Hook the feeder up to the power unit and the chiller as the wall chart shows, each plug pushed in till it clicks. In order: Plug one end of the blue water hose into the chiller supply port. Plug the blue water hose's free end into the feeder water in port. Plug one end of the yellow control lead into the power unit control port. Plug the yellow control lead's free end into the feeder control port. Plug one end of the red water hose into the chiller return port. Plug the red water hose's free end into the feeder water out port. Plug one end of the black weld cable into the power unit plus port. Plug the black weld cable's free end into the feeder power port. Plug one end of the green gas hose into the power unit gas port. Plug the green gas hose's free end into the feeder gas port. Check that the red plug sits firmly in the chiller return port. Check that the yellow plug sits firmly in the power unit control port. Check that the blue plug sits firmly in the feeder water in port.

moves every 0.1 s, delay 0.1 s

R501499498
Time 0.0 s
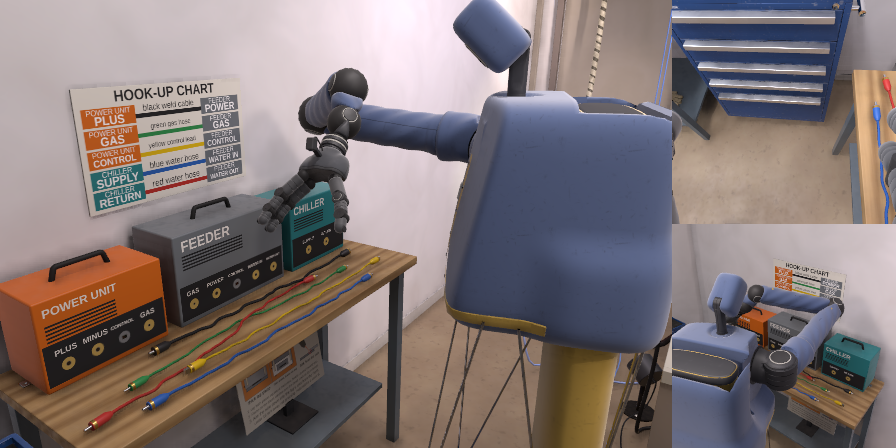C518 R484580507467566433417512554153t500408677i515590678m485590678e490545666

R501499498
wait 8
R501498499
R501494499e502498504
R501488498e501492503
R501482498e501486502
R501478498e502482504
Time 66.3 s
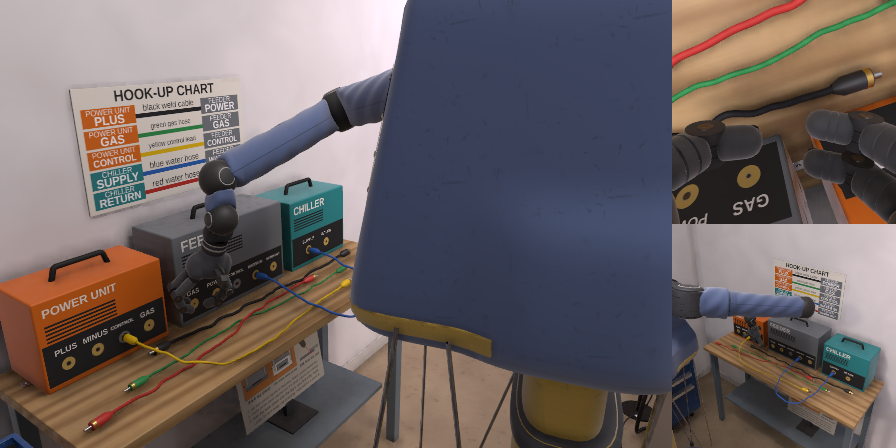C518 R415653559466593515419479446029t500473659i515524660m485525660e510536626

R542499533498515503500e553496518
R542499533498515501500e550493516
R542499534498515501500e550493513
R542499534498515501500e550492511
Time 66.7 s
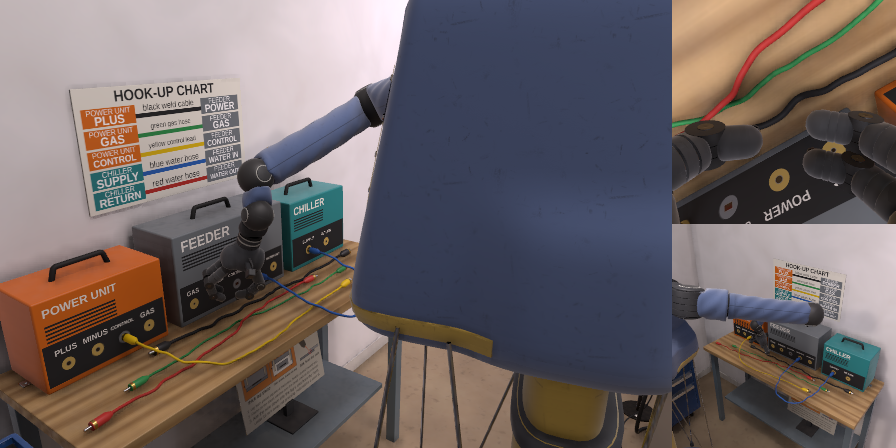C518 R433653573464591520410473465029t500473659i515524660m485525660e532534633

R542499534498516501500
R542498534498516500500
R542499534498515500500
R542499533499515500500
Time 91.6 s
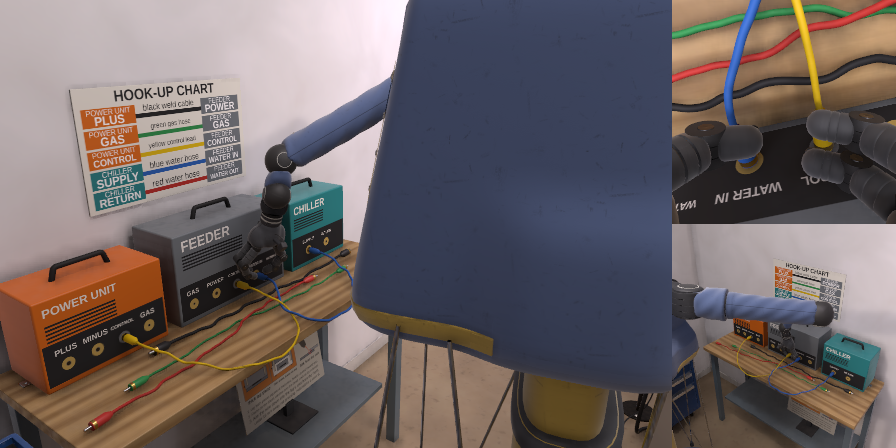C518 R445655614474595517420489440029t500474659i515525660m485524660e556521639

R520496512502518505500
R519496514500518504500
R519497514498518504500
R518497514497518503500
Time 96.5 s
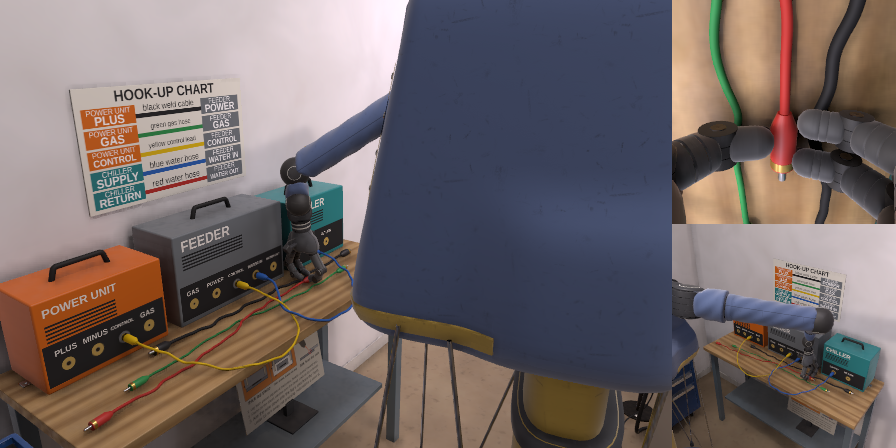C518 R479674645508599509425500566013t500482658i515518660m485517660e562526639

Rt500498500i500495500m500500499
Rt500503498i500498499m500496498
Rt500509495i500494497m500492496
Rt500514492i500490494m500488494
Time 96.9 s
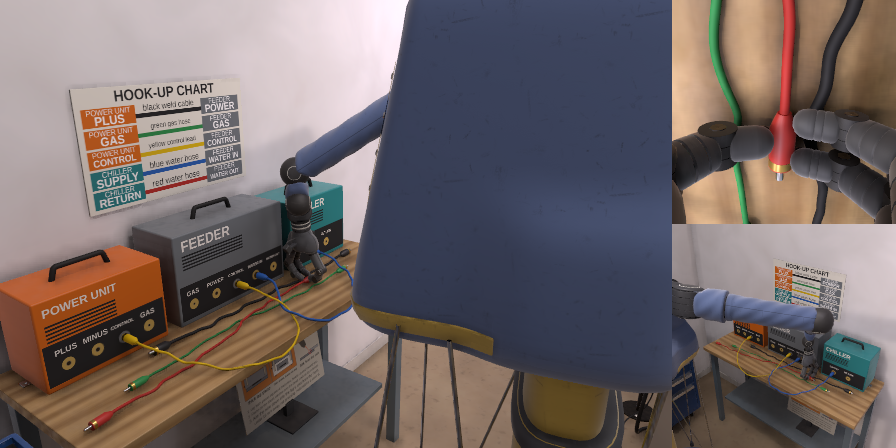C518 R479674645508599509425500566012t500481659i515515660m485516660e562526639

Rt500515491
R504493498i500489494
R507484498500499500500
R508477500502494501500t500515491m500487493
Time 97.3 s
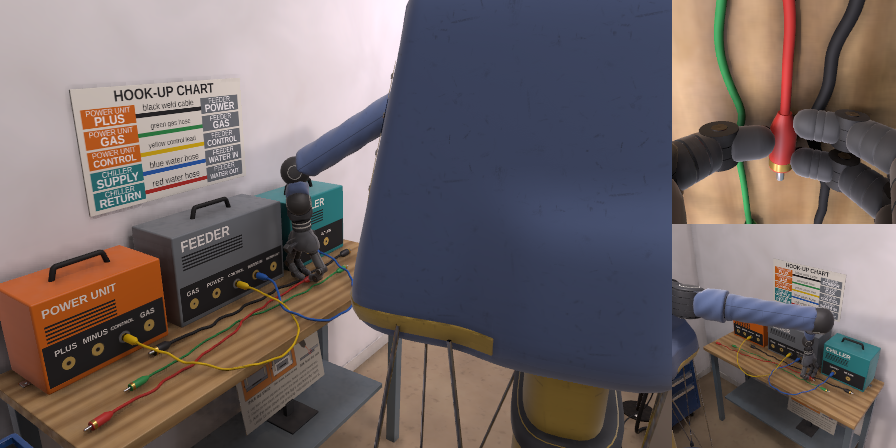C518 R480672645508599509425500566012t500482659i515516660m485516660e562526639

R507476502503488503500
R507478504505485504500
R508480507507485505500
R508482508509485506500
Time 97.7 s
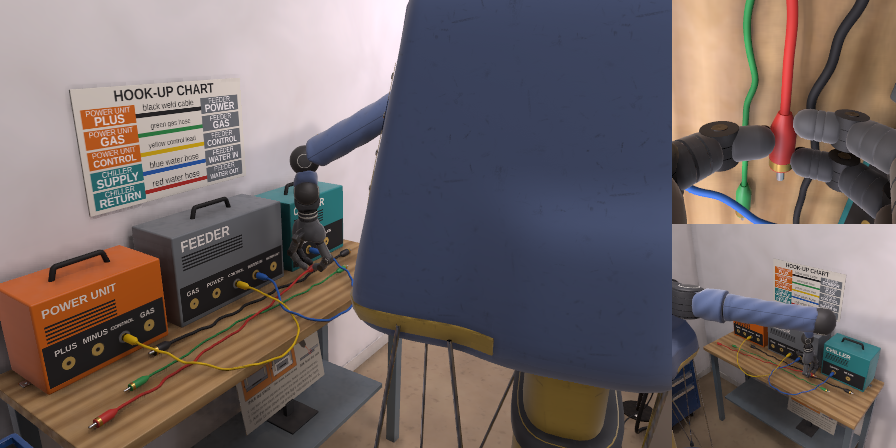C518 R483664646502599516415494552011t500482659i515516660m485516660e572522639

R509483510510484506500
R509485512511484505500
R510486515511484504500
R511488517510484502500
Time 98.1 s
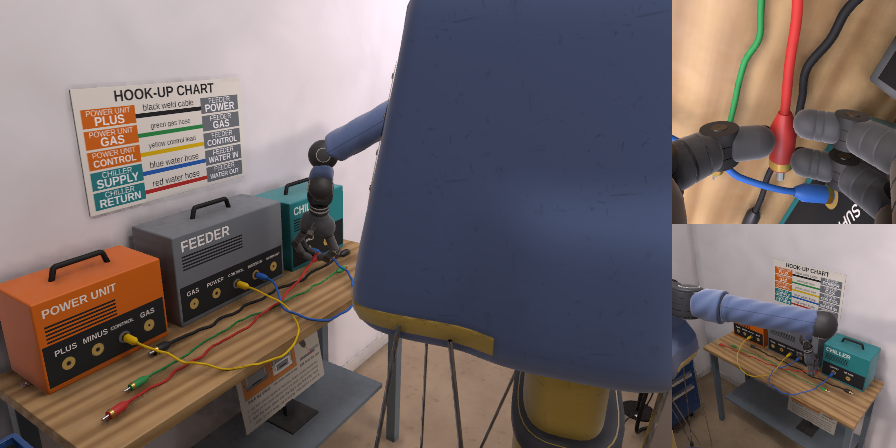C518 R486657652490595528406481529011t500482659i515516660m485516660e586518638

R513489518508483499500
R515491520506483496500
R515493520505483494500
R517495521504483493500
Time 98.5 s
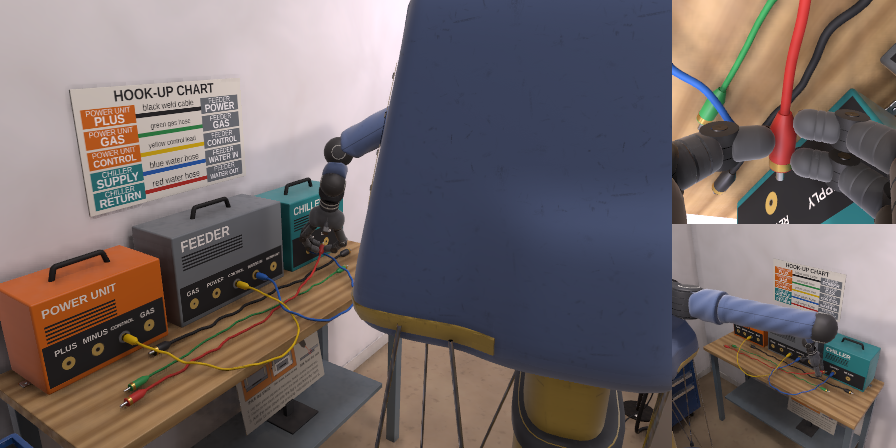C518 R491654660485593535402483504011t500482659i515516660m485516660e597516636

R516496521504483493500
R517496522504483493500
R517497522504483493500
R516498522503483492500
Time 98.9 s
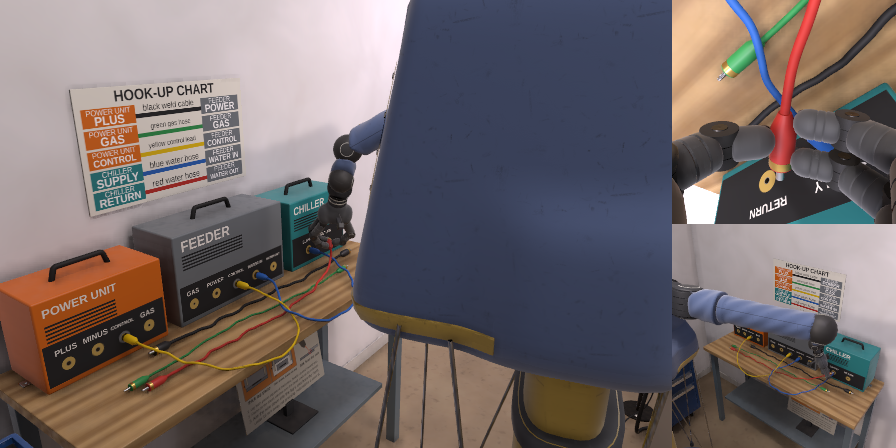C518 R498653670486592536403494478011t500482659i515516660m485516660e603514634

R515499521501483492500
R514500521498483492500
R513501521495484493500
R511502520492484493500
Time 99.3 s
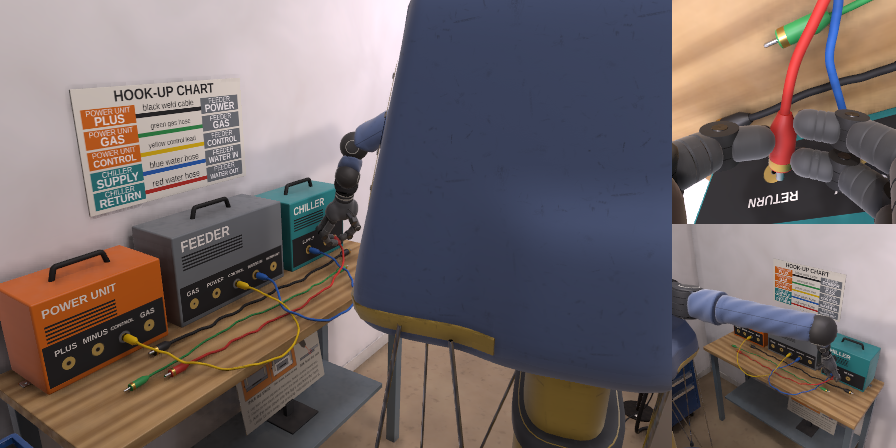C518 R504654679488594532411504455011t500482659i515516660m485516660e606513633

R509503520490485494500
R507505520490485495500
R506506520491484496500e477503507
R503508517493484498500
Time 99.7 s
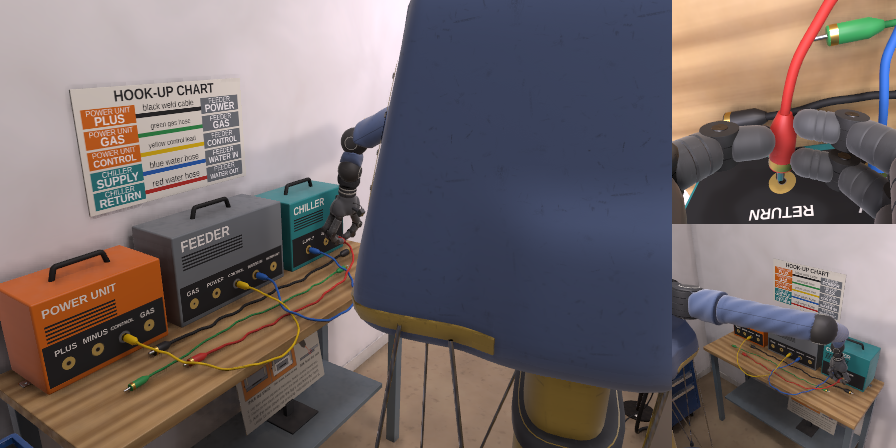C518 R508657688490598516424503436011t500482659i515516660m485516660e602514634

R499508514495486499500
R497511509497490499500
R494511506
R496507503
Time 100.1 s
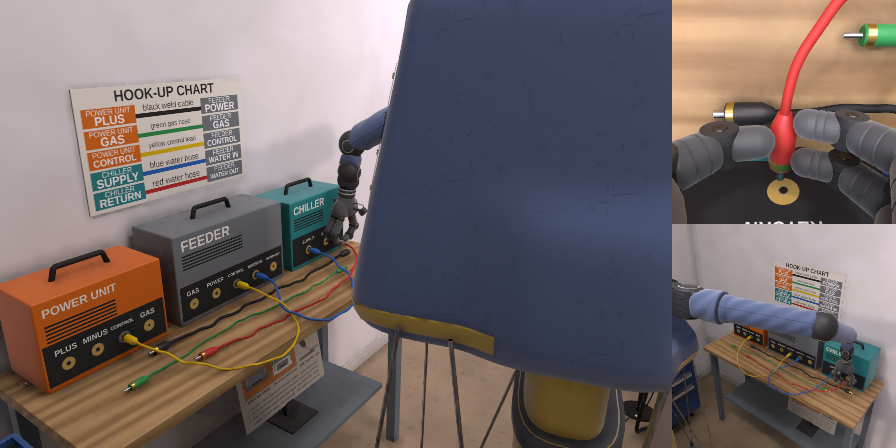C518 R507661693490599507436499423011t500482659i515516660m485516660e594516636

R499502501501500500500
hold
hold
hold
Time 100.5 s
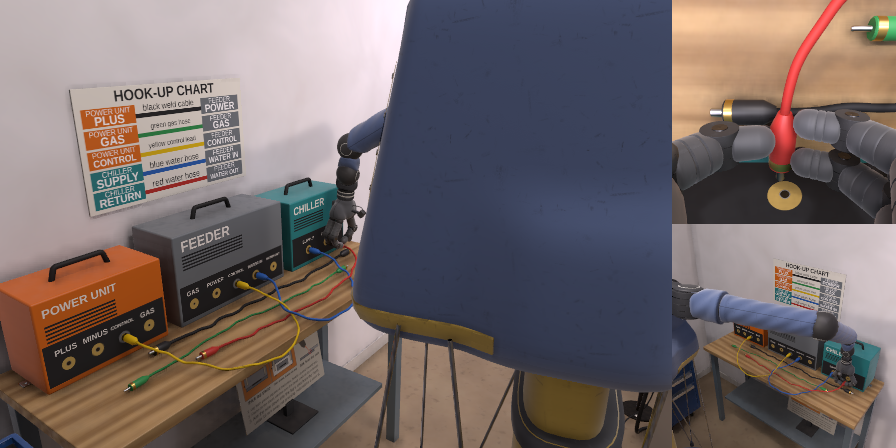C518 R506663694490599507436499423011t500482659i515516660m485516660e592517637

R499497499500498500500
R497496500501497500500
R495496501501496499500
R495496501501496499500
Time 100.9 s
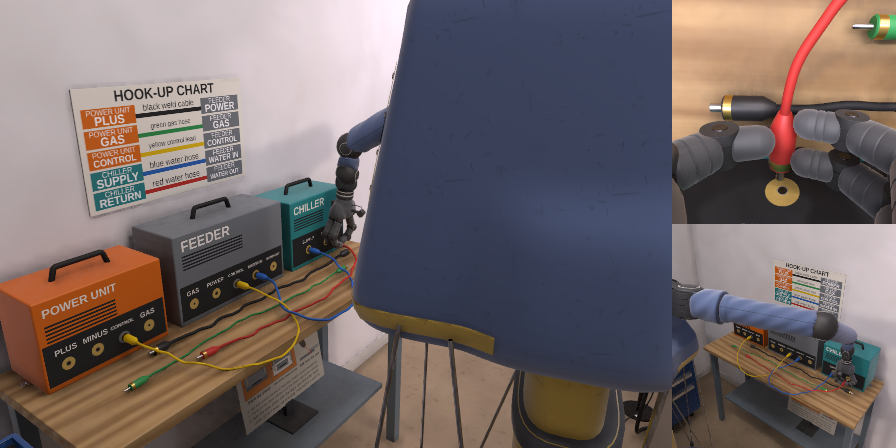C518 R505663694490599508438500421011t500482659i515516660m485516660e591517637

R495497501501497500500
R496497502
R496497502500499500500
R495498502
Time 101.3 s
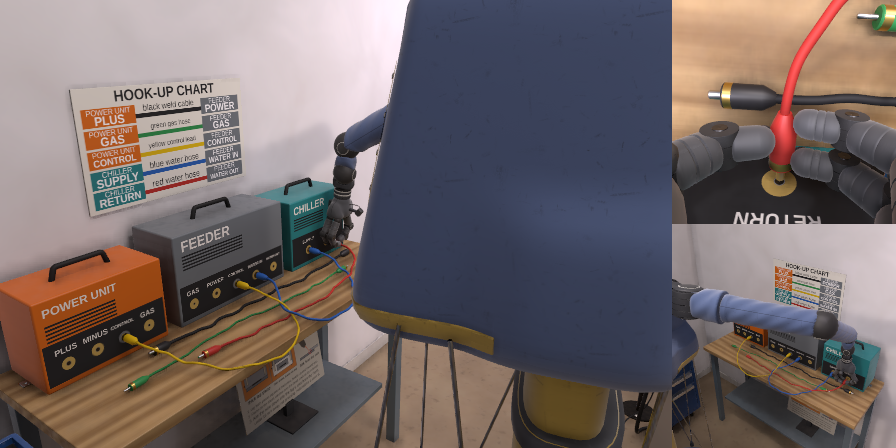C518 R503662696490599508441500419011t500482659i515516660m485516660e590517637

R495498502
R496498502
R495497503
R495497503
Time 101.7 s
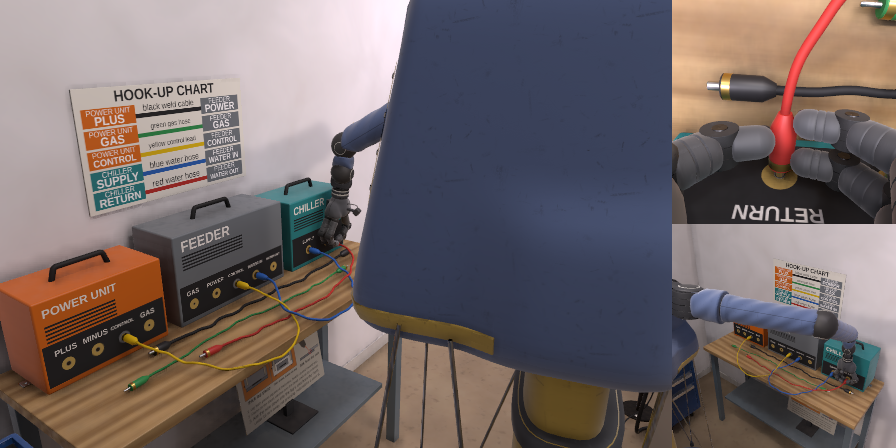C518 R501662697490599508441500419011t500482659i515516660m485516660e587517638

R494497503
R494497503
R493497504
R492498504
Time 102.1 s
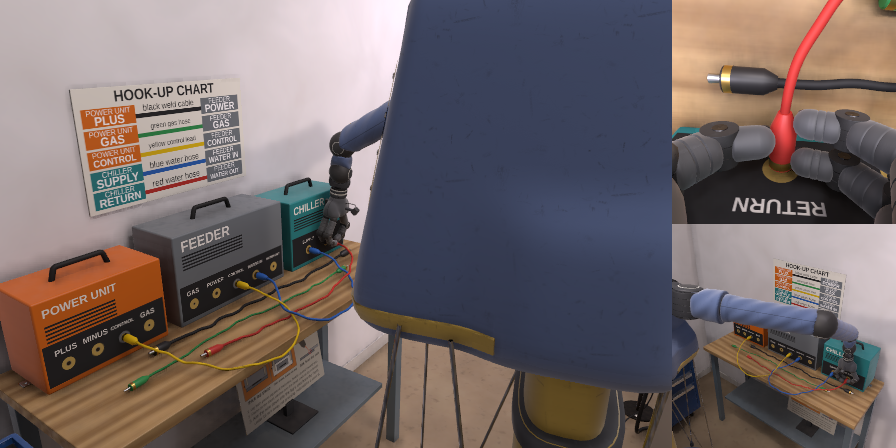C518 R500662698490599508442500419011t500482659i515516660m485516660e585518638

R492498505
R491497505
R490497506
R502498497500500500500
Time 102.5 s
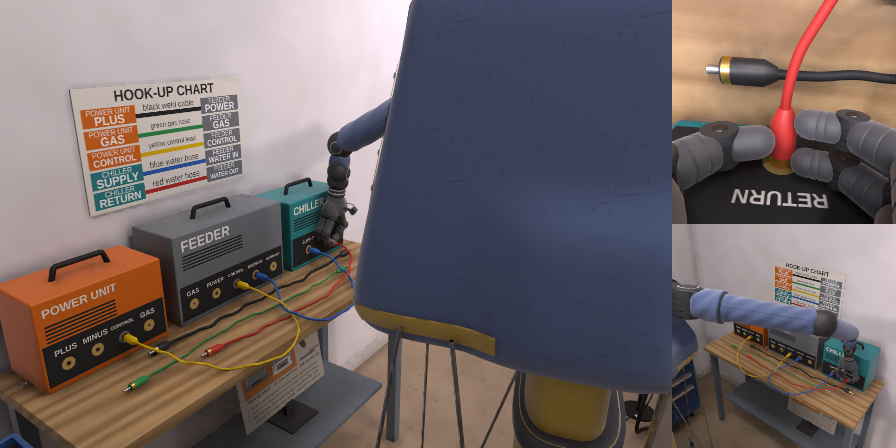C518 R498662699490599508441500419012t500482659i515516660m485516660e583518638

hold
hold
hold
hold
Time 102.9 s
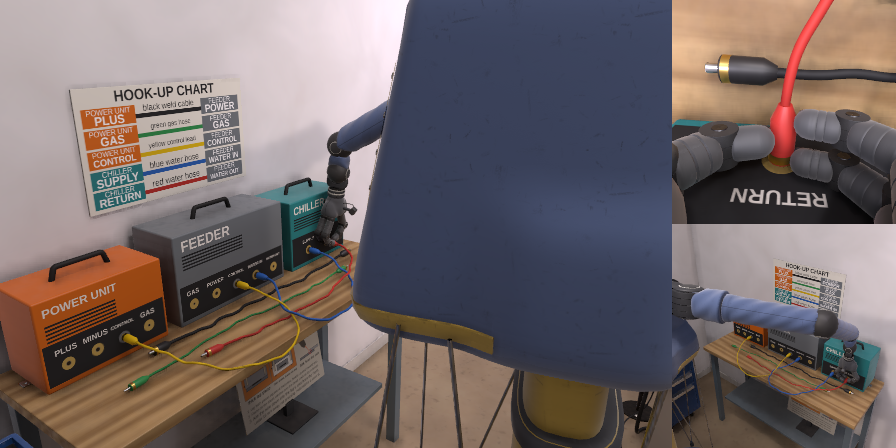C518 R498662699490599508441500419012t500482660i515516660m485516660e584518638

hold
R503498496
R504498495
hold
R504498496500500500500
hold
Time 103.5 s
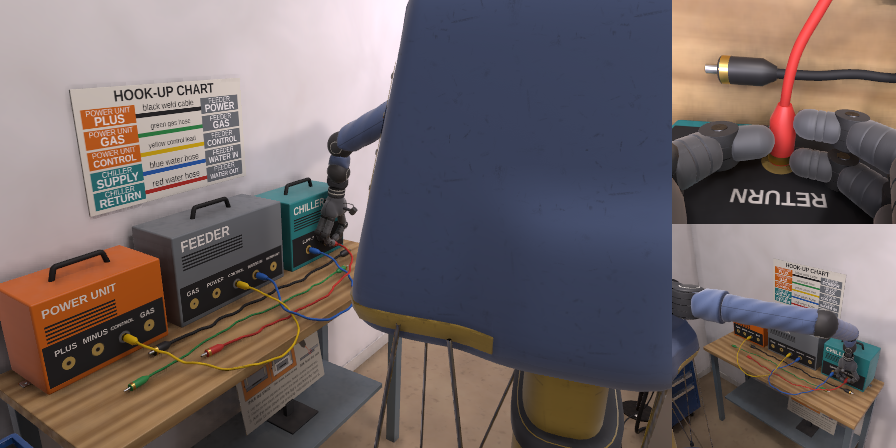C518 R498662699490599508441500419012t500482660i515516660m485515660e584518638

hold
R501497498
hold
hold
hold
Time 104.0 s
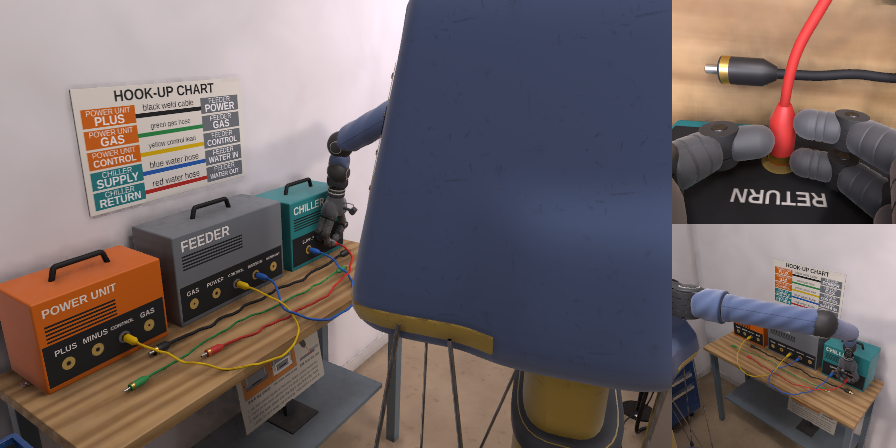C518 R498662699490599508441500419012t500482660i515516660m485515660e584518638

R501498499
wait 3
Rt500512493i500492496m500492496
Rt500503498i500498499m500497499
Rt500499500i500501500m500501500
Rt500497500i500503500m500503500
Rt500496500i500504500m500504500
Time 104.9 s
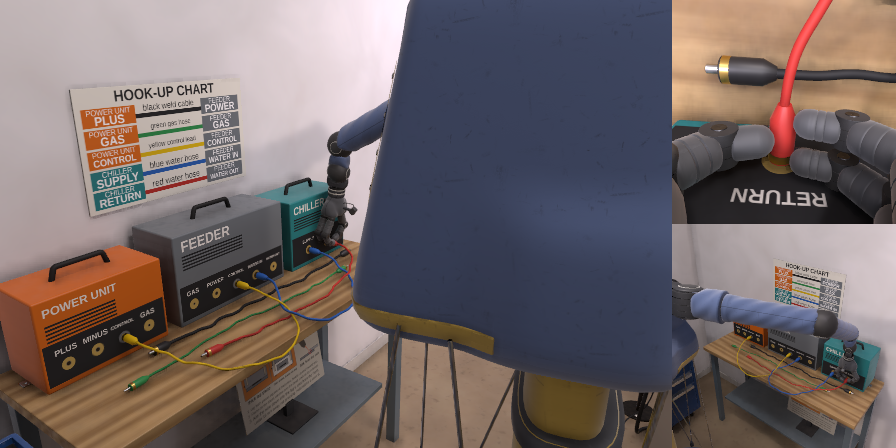C518 R498662699490599508441500419012t500481660i515516660m485515660e584518638

Rt500494500i500506500m500506500
R500498498t500494499i500506500m500507500
hold
Rt500498499i500503500
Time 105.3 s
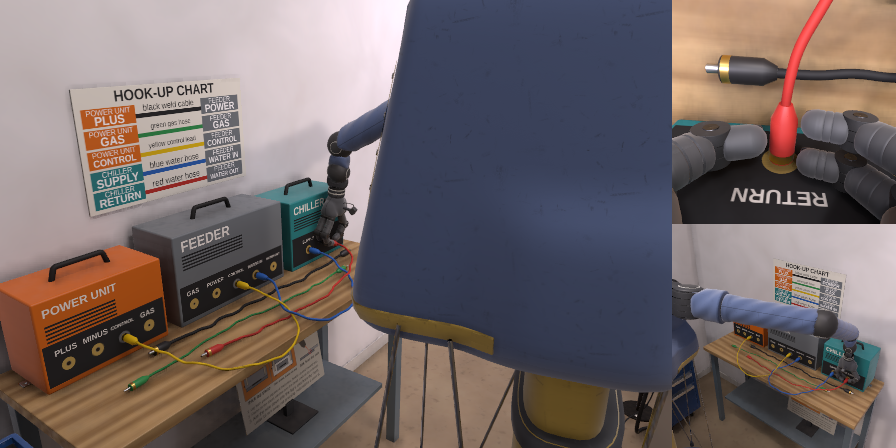C518 R498662699490599508441500419024t500475660i515522660m485521660e584518638

hold
R502496497
R506489491
R507483482501498501500
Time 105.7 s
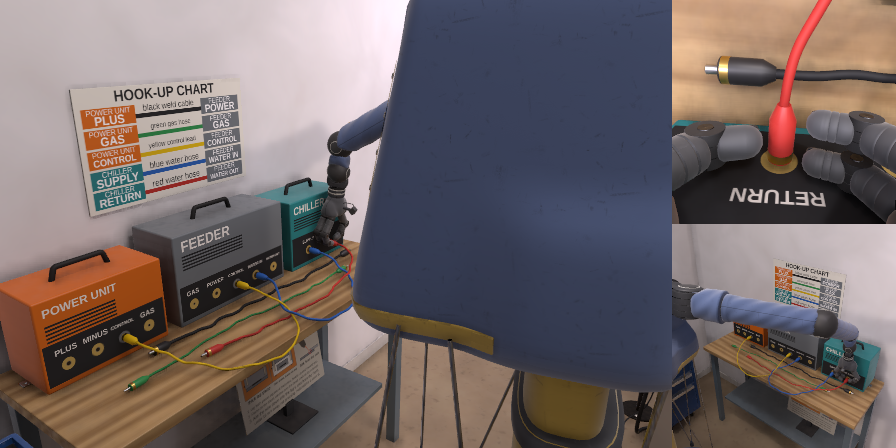C518 R499662698490599508441500419029t500473659i515525660m485524660e584518638

R502480469502494501500
R495480458503491501500
R486484452506489501500
R481490449509489502500
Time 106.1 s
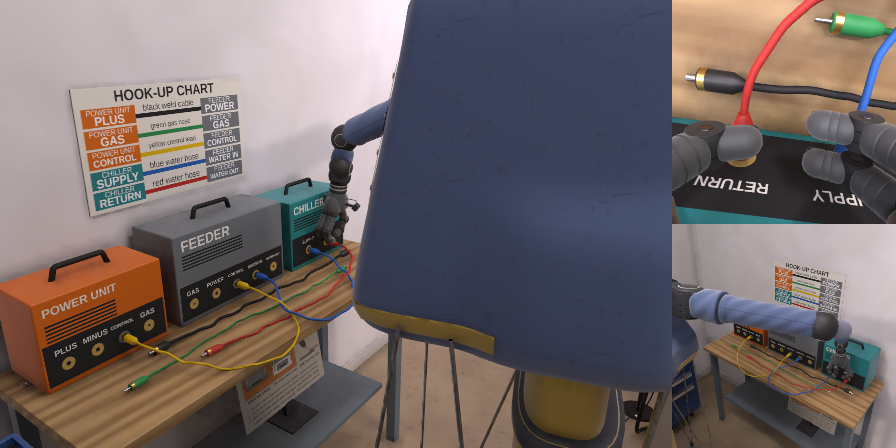C518 R498654685488599511449503414029t500473659i515525660m485525660e594515636

R478495447511489502500
R477497448512489502500
R477499448512489501500
R477499448512489501500e486503503
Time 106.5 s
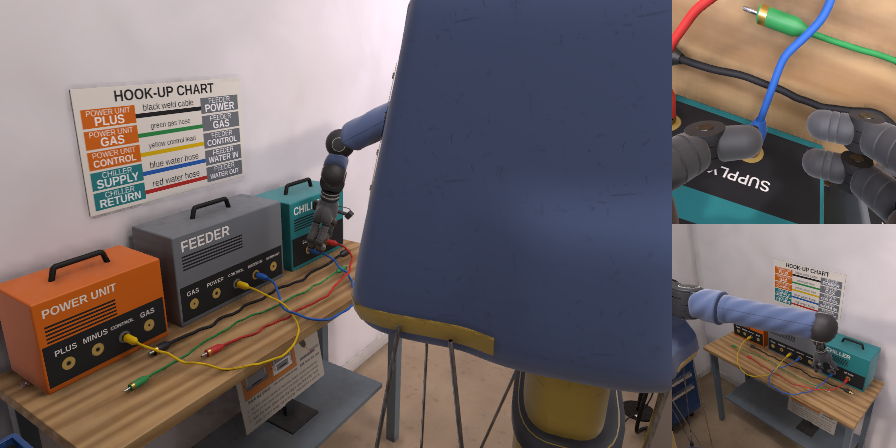C518 R489653664483595525463517409029t500473659i515525660m485525660e598515635

R476499448510489500500
R476498448508489500500
R477499448504489499500
R477499450502488499500
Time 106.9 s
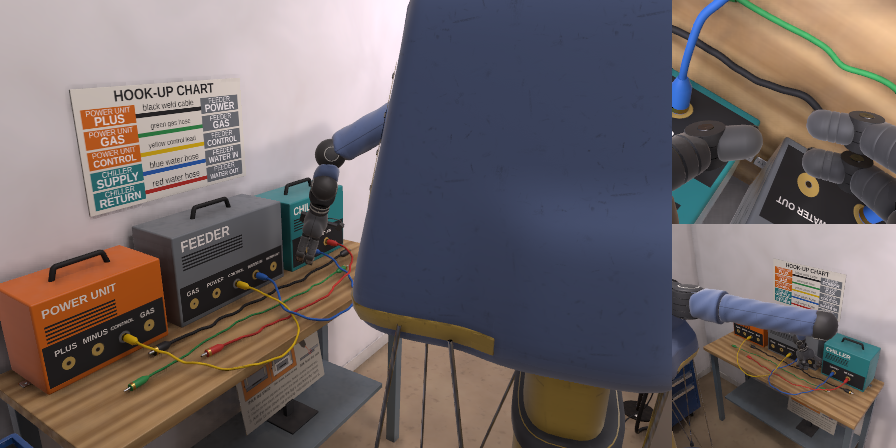C518 R479653644479591535478530407029t500473659i515525660m485525660e591516637

R476499449501488499500e472505504
R476499449500488499500
R476498450500488499500
R477499449500487498500
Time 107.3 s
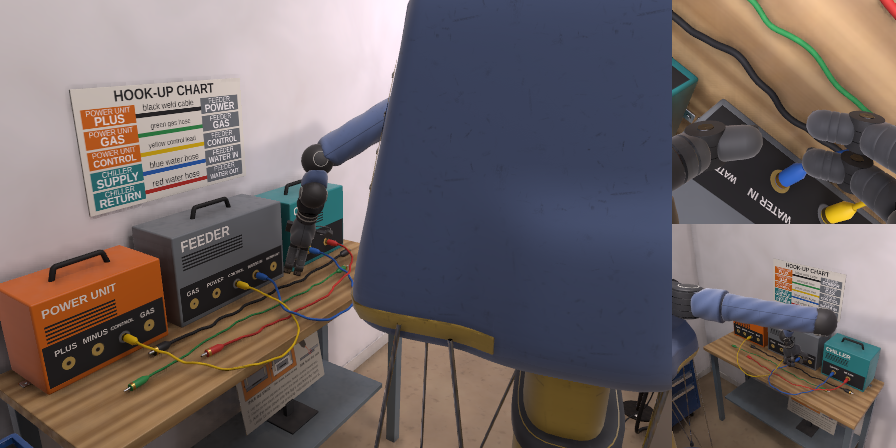C518 R468653623474591531495531405029t500473659i515525660m485525660e579519639

R476498449500487499500e465507500
R476498449500488499500e463507500
R476498450500488499500e462507499
R477499449500487499500e463508498
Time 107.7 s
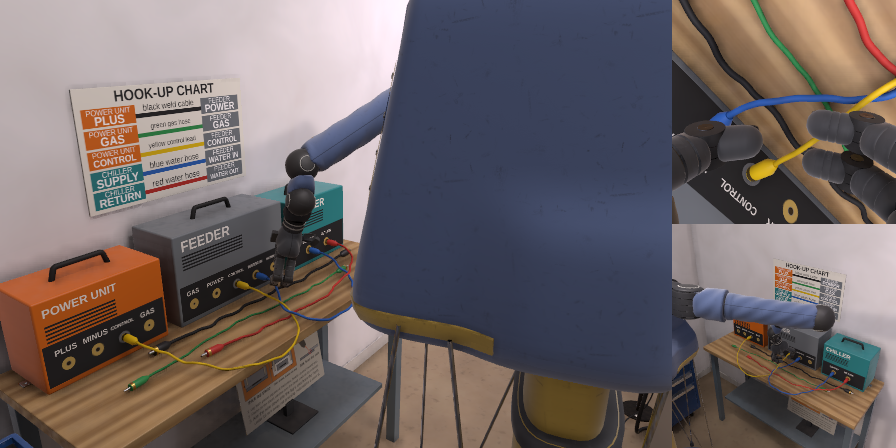C518 R458653602471592527513532406029t500473659i515525660m485525660e564522639

R477498450498487498500e463506497
R476498450496486497500e464506496
R476498453493486496500e469502497
R477498453490486495500
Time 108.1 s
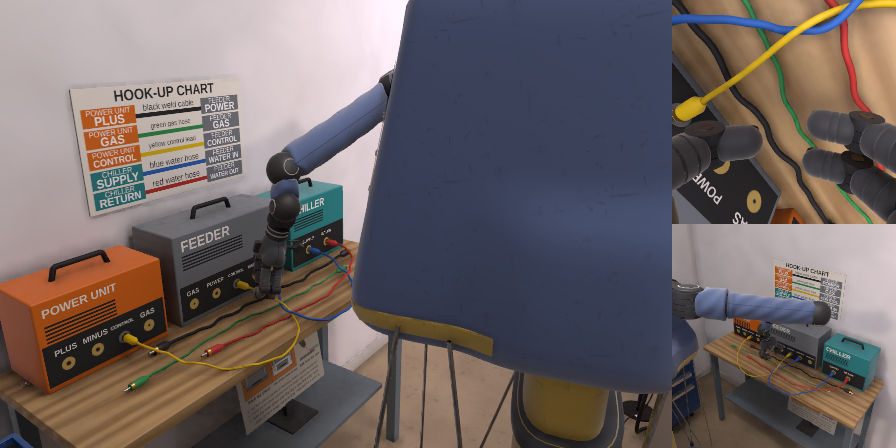C518 R448653582469593518532528409029t500473659i515525660m485525660e547525638

R478498457489486494500
R479499459488486493500
R479501460488486493500
R480504460489487493500e466505490
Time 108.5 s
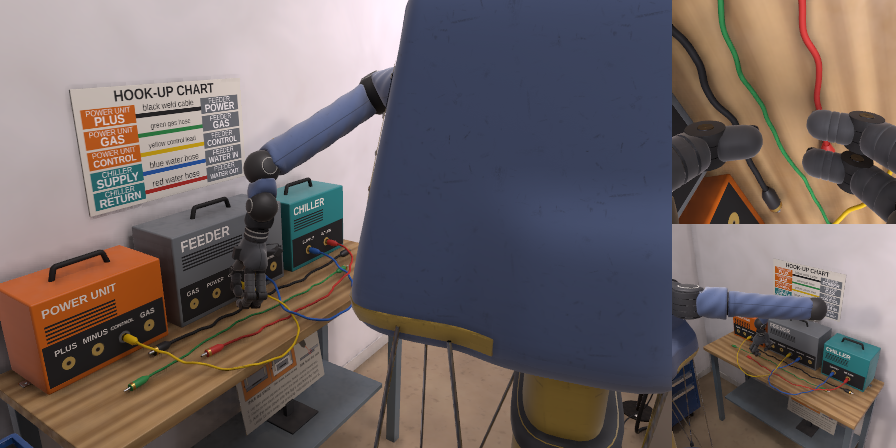C518 R439653564476597497551510415029t500473659i515525660m485525660e533526635

R479510458489486493500e460506487
R479515460490486493500e460511485
R483522467493488495500
R488525475496490497500
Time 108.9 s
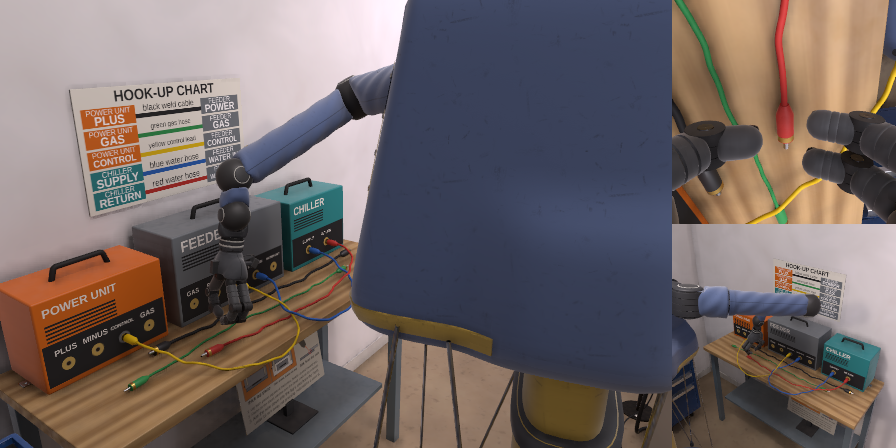C518 R430659547489597480567492426029t500473659i515525660m485525660e516529630

R494521485498494499500
R498515492
R500507497
hold
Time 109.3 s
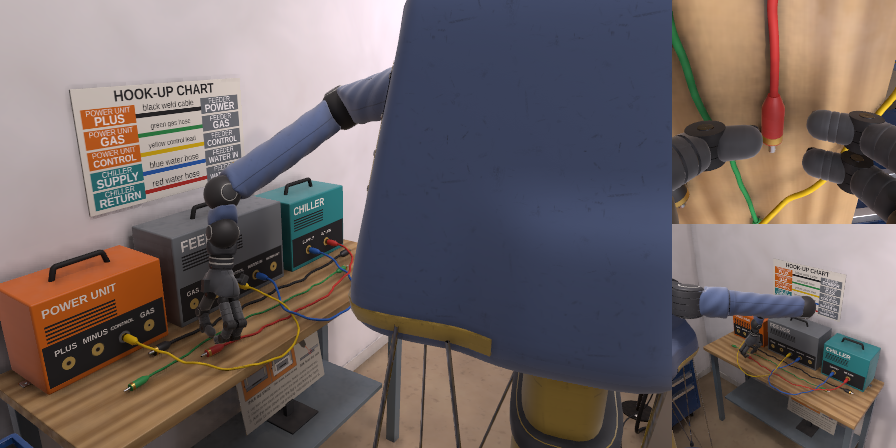C518 R428667541492597476572489432029t500473659i515525660m485525660e508535625

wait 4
R500499499
hold
hold
hold
R500500500
R499501501
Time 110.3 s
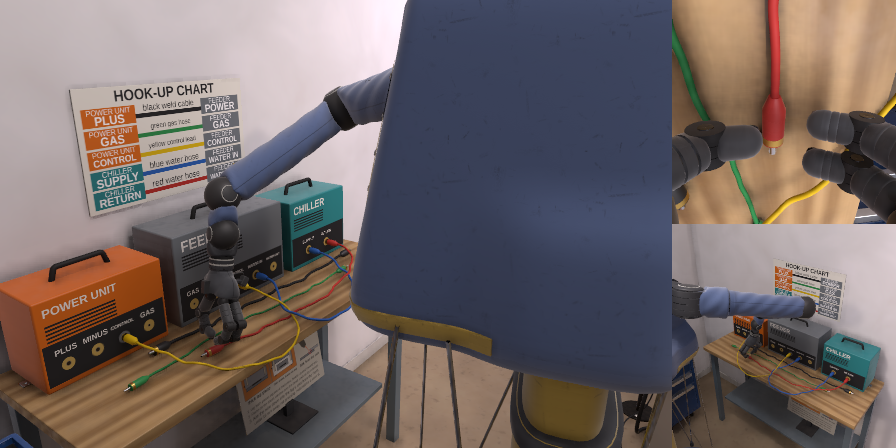C518 R428668541492597477572490431029t500473659i515525660m485525660e508536625

R499503501
R499504501
R500505500
R500504499
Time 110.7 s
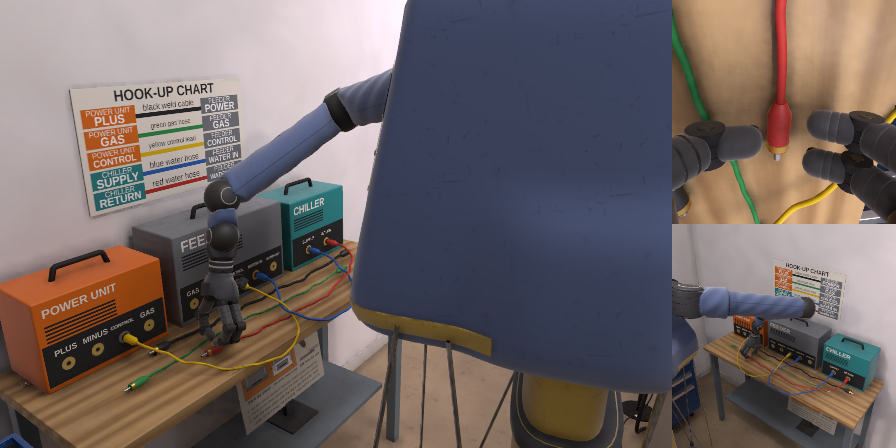C518 R427670542492597477572489431029t500473659i515525660m485525660e508537625

R500504499
R500504499
R500505499
R501505499
